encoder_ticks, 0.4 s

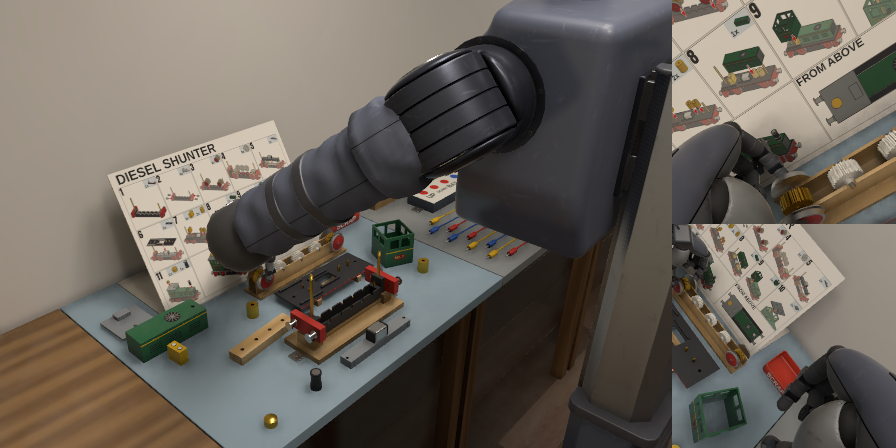R joints 28 81 -46 127 55 -48 32, 439 -301 260, 0 0 -100, 94 34 0, 14, tips 15 27 124, 15 68 126, 6 44 74, -10 40 66, -22 39 59. L joints 51 15 -84 67 21 -49 74, 604 24 53, 0 -11 -99, -100 2 0, 22, tips 15 -20 124, 16 -72 126, 7 -43 66, -10 -41 58, -21 -40 53. Torso joints 819. Base. Camera -257 766 774, 58 -66 -48, -75 -66 0
2372,2971,1526,3495,2668,1497,2415,14,15,27,124,15,68,126,6,44,74,-10,40,66,-22,39,59,2623,2217,1094,2805,2283,1486,2894,22,15,-20,124,16,-72,126,7,-43,66,-10,-41,58,-21,-40,53,819,0,0,2048

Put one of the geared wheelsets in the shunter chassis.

2371,2973,1526,3497,2668,1499,2416,14,15,27,124,15,67,126,6,43,74,-10,40,66,-21,39,59,2630,2254,1110,2938,2277,1387,2912,8,16,-35,121,17,-56,122,7,-44,63,-11,-42,56,-21,-42,51,819,0,0,2048
